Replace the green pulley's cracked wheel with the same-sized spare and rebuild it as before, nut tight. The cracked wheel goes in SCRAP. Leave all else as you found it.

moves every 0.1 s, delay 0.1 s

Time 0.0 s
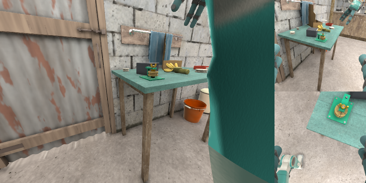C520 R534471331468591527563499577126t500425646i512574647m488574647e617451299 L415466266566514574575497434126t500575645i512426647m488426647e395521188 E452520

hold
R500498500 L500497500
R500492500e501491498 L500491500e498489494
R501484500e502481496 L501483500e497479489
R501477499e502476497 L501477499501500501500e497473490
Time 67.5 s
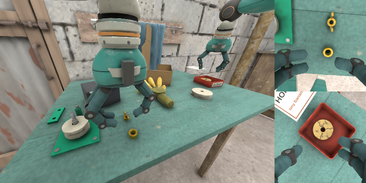C526 R596526377517594528586500449059t500461645i512538647m488538647e618461293 L492537290498600503592501538039t500530630i512473630m488474631e419474286 E485526

L507512500498502499500
L506511500498501499500
L504506501
hold
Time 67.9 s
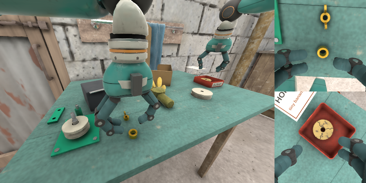C526 R596526377517594528586500449059t500461645i512538647m488538647e618461293 L496542290499600500593501536037t500528630i512473630m488474630e422478286 E485526

L500500500
hold
L500501500
L501505500
L502510500
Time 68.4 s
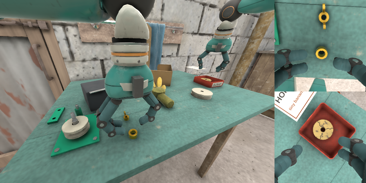C526 R596526377517594528586500449059t500461645i512538647m488538647e618461293 L496543291499600500593501536037t500528630i512473630m488474630e422478286 E485526

L502515500
L501517500
L500515500
L500509500
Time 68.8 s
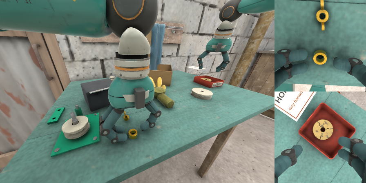C526 R596526377517594528586500449059t500461645i512538647m488538647e618461293 L497550290499600500593501536037t500528630i512473630m488474630e423483286 E485526

L500505500
hold
L499502500
hold
Lt500497500i500504500m500504500
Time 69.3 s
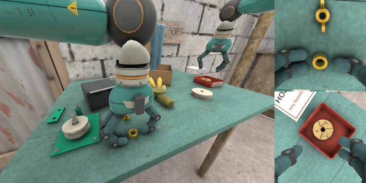C526 R596526377517594528586500449059t500461645i512538647m488538647e618461293 L497551291500600500593500536037t500527629i512473630m488474630e423483286 E485526

L499502500500500500500t500496500
Lt500496500i500505500m500504500
Li500504501m500504501
Lt500498501i500504501m500504501
Lt500498501i500504501m500504501
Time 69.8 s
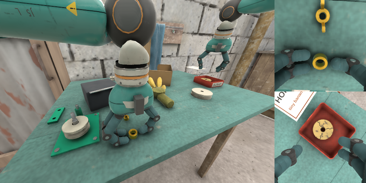C526 R596526377517594528586500449059t500461645i512538647m488538647e618461293 L497551291500600500593500536029t500524629i512478630m488478630e423483286 E485526

Lt500497500i500505500m500504500
L500502500t500496500i500505500m500505500
Lt500496500i500505500m500505500
Lt500496500i500505500
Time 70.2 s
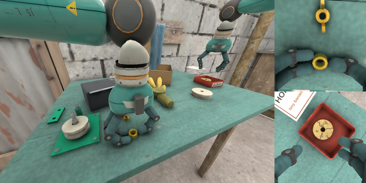C526 R596526377517594528586500449059t500461645i512538647m488538647e618461293 L497551291500600500593500536021t500521629i512483630m488483630e423483286 E485526

Lt500497500i500505500m500504500
Lt500501500i500500501m500504500
Lt500501500m500500501
Lt500498499i500501499m500501499
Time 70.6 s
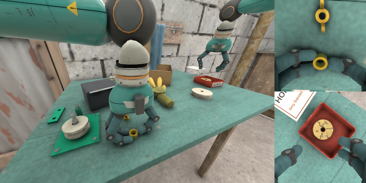C526 R596526377517594528586500449059t500461645i512538647m488538647e618461293 L497551291500600500593500536016t500519629i512487631m488487630e423483286 E485526

Lt500496499i500502499
Li500503499m500502499
hold
hold
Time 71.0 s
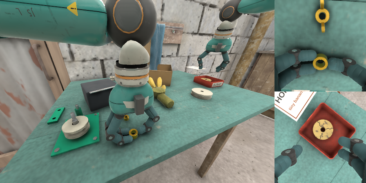C526 R596526377517594528586500449059t500461645i512538647m488538647e618461293 L497551291500600500593500536015t500518629i512486630m488486630e423483286 E485526

L499498500
L499494500e499493501
L500489500
L500485500
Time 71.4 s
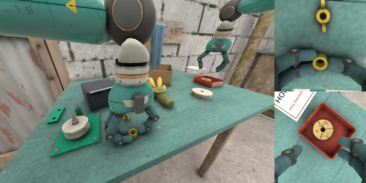C526 R596526377517594528586500449059t500461645i512538647m488538647e618461293 L497550291500600500593500536015t500518629i512487631m488486630e423482286 E485526

L496480500
L490474501
L480468500
L471466501
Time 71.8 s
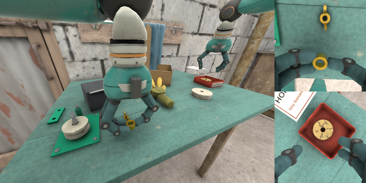C526 R596526377517594528586500449059t500461645i512538647m488538647e618461293 L495542291500600500593500536015t500518629i512487631m488486630e420477286 E485526

L462475501
L454486501
L451496501
L454502502
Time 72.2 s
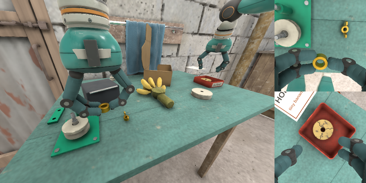C526 R596526377517594528586500449059t500461645i512538647m488538647e618461293 L479531291500600500593500536015t500518629i512487631m488486630e405470280 E485526

L465504501
L478503501
L489502501
L497501500
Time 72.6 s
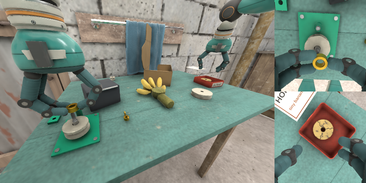C526 R596526377517594528586500449059t500461645i512538647m488538647e618461293 L463532292500600500593500536015t500518629i512487631m488486630e391469271 E485526

hold
hold
L500505500
L500510499
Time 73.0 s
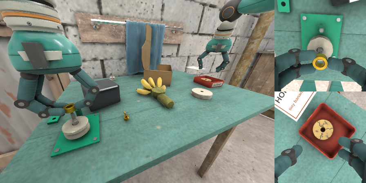C526 R596526377517594528586500449059t500461645i512538647m488538647e618461293 L463532292500600500593500536015t500518629i512487631m488486630e391469271 E485526

L501515499e501506500
L501517500e501507500
L500516501e500508500
L499514500e500508499
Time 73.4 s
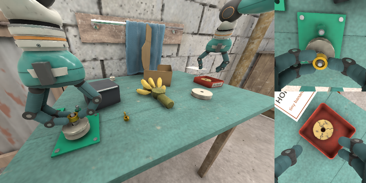C526 R596526377517594528586500449059t500461645i512538647m488538647e618461293 L463539291500600500593500536015t500518629i512487631m488486630e391472271 E485526

L499508500
L500502500
hold
hold
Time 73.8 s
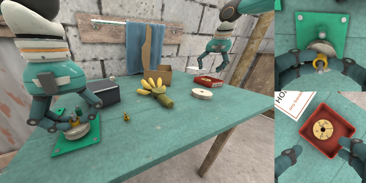C526 R596526377517594528586500449059t500461645i512538647m488538647e618461293 L463542291500600500593500536015t500518629i512487630m488486630e392474271 E485526

hold
Lt500499500i500501500m500501500
Lt500501500i500499500m500499500
Lt500502500i500498500m500498500
Lt500504500i500496500m500496500
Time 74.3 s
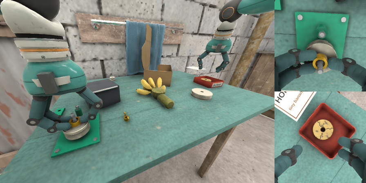C526 R596526377517594528586500449059t500461645i512538647m488538647e618461293 L463542291500600500593500536016t500519629i512486631m488486630e392474271 E485526

Lt500505500i500495500m500495500
Lt500512500i500486500m500488500
Lt500512500i500488500
Lt500511501
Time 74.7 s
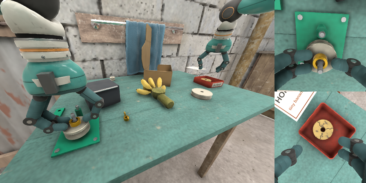C526 R596526377517594528586500449059t500461645i512538647m488538647e618461293 L463542291500600500593500536037t500529629i512476630m488476630e392474271 E485526

hold
Lt500499500i500499500
Lt500496500
Lt500495500
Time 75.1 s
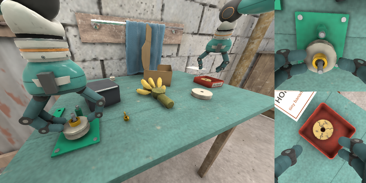C526 R596526377517594528586500449059t500461645i512538647m488538647e618461293 L463542291500600500593500536043t500532629i512472630m488473630e392474271 E485526

hold
Lt500500501i500501500m500501500
Lt500499500i500503500m500503500
hold
L500494500t500498499
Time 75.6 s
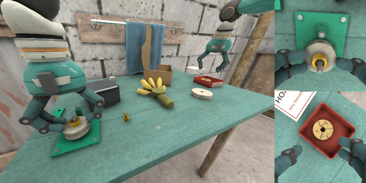C526 R596526377517594528586500449059t500461645i512538647m488538647e618461293 L463542291500600500593500536041t500532630i512473630m488474630e392474271 E485526

L500486500t500498498
L500480500t500495498
L499478501t500498500i500497501m500497501
L495481503
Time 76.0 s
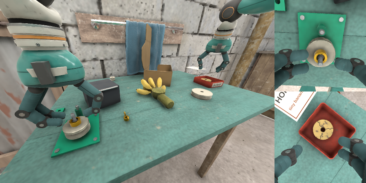C526 R596526377517594528586500449059t500461645i512538647m488538647e618461293 L463535291500600500593500536036t500528629i512475630m488476630e391470271 E485526

L489486506i500498500
L478493514
L466499521m500499500
L459504525
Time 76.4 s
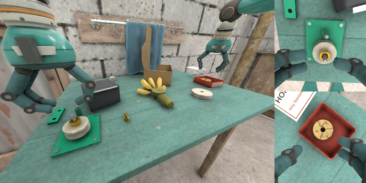C526 R596526377517594528586500449059t500461645i512538647m488538647e618461293 L458530294500600500593500536038t500528629i512473631m488473631e388467268 E485526

L458510525
L462519523
L468527520
L478526514
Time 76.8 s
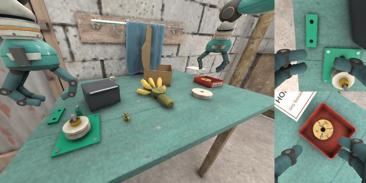C526 R596526377517594528586500449059t500461645i512538647m488538647e618461293 L439536306500600500593500536039t500528629i512473630m488472631e380469260 E485526

L487519508
L494510503
hold
hold
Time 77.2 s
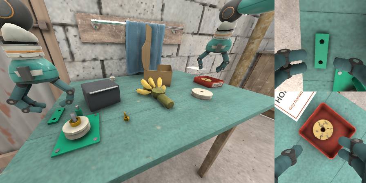C526 R596526377517594528586500449059t500461645i512538647m488538647e618461293 L434543309500600500593500536039t500528629i512473630m488472631e380472259 E485526

L501499500500501500500
hold
L500500500500500500500
L500501500
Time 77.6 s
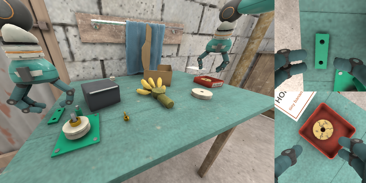C526 R596526377517594528586500449059t500461645i512538647m488538647e618461293 L434543309500600500594500535039t500528629i512473630m488472631e380472259 E485526

L500505499500500500500e501499501
L501510499500501500500
L501515500
L500518500
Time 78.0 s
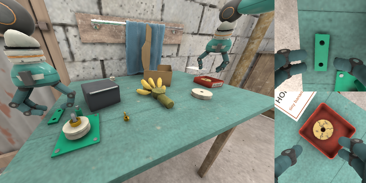C526 R596526377517594528586500449059t500461645i512538647m488538647e618461293 L434546309500600500594500535039t500528629i512473630m488472631e380472259 E485526

L500515500
L500510500
hold
hold
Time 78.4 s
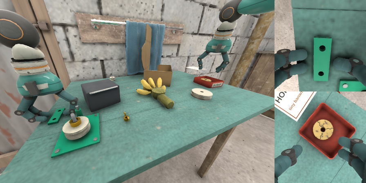C526 R596526377517594528586500449059t500461645i512538647m488538647e618461293 L434552309500600500594500535039t500528629i512473630m488473630e381475260 E485526

hold
Lt500495500i500505500m500505500
hold
hold
L500501500t500497500i500505500m500504500
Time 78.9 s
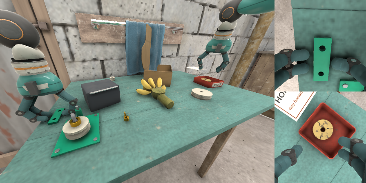C526 R596526377517594528586500449059t500461645i512538647m488538647e618461293 L434552309500600500594500535031t500524629i512477630m488476630e381475260 E485526

Lm500504500
L500501500t500498500i500504500m500504500
Lt500497500i500504500m500504500
Li500504501m500504501
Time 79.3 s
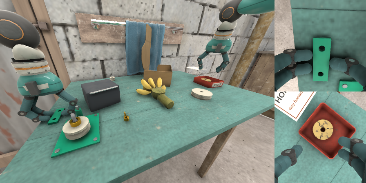C526 R596526377517594528586500449059t500461645i512538647m488538647e618461293 L434552309500600500594500535024t500522629i512482630m488481630e381476260 E485526

Lt500496501i500501501m500504501
Lt500502500i500499500m500501500
Lt500494496i500506497m500505497
Lt500486492i500512494m500511494
Lt500481489i500516492m500515492
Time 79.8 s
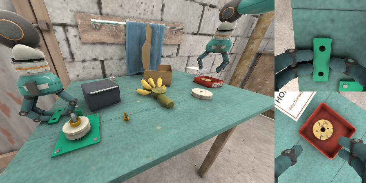C526 R596526377517594528586500449059t500461645i512538647m488538647e618461293 L434552309500600500594500535020t500520628i512483630m488484630e381475260 E485526

Lm500514493
Lt500481489i500516492m500515492
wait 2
L500497500
L500493500
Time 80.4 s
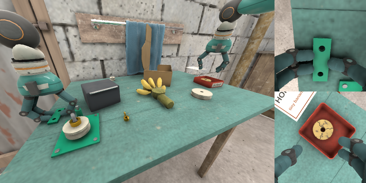C526 R596526377517594528586500449059t500461645i512538647m488538647e618461293 L434552309500600500594500535019t500519629i512484630m488484630e381476260 E485526

L500488500
L501485500
L503481499
L507476497
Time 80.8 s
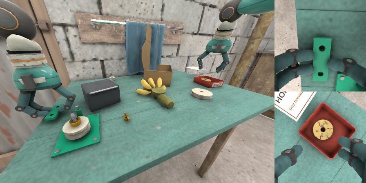C526 R596526377517594528586500449059t500461645i512538647m488538647e618461293 L435546309500600500594500535018t500519629i512484630m488484630e380473259 E485526

L513469494
L520466491
L529473486
L536484483e512493515
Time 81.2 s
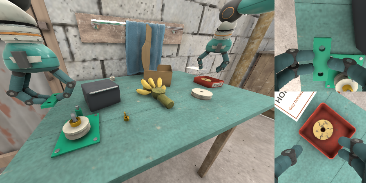C526 R596526377517594528586500449059t500461645i512538647m488538647e618461293 L441534306500600500594500535018t500519629i512484630m488484630e381468261 E485526

L538495482500499500500e516498518
L537501483
L529503486
L518503491
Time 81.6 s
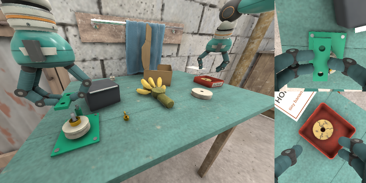C526 R596526377517594528586500449059t500461645i512538647m488538647e618461293 L458531297500600500594500535018t500519629i512484630m488484630e389467269 E485526

L508502496499500499500
L503501499
hold
hold
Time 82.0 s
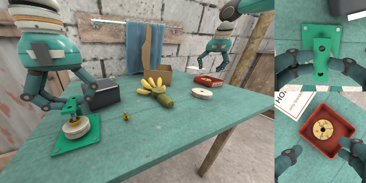C526 R596526377517594528586500449059t500461645i512538647m488538647e618461293 L460532296500600500594500535018t500519629i512484630m488484630e390468270 E485526

L500503500
L501508500500499500500
L501511499
L500512499
L500511500
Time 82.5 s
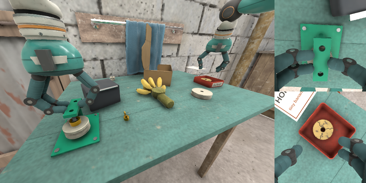C526 R596526377517594528586500449059t500461645i512538647m488538647e618461293 L461535296500600499593500536018t500519629i512484630m488484630e391470271 E485526

L500509500
L500505500
hold
hold
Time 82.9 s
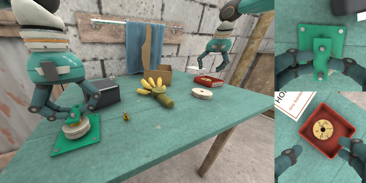C526 R596526377517594528586500449059t500461645i512538647m488538647e618461293 L461539296500600500593500536018t500519629i512484630m488484630e391472270 E485526

hold
L500501500t500490495i500509497m500508497
Lt500500501i500501500m500501500
Lt500502500i500499500m500499500
Lt500503500i500497500m500497500
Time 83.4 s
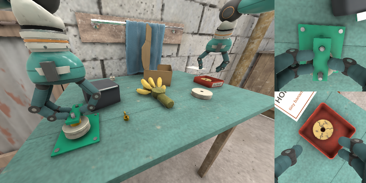C526 R596526377517594528586500449059t500461645i512538647m488538647e618461293 L461539296501600500593500536019t500520629i512484631m488484630e391472270 E485526

Lt500503499i500496499m500496499
Lt500505500i500494500m500494500
Lt500504500
Lt500502500
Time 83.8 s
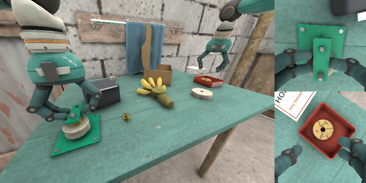C526 R596526377517594528586500449059t500461645i512538647m488538647e618461293 L461539296500600500593500536029t500525629i512478630m488478630e391472270 E485526

hold
hold
L500493500
L500482500
L503478501
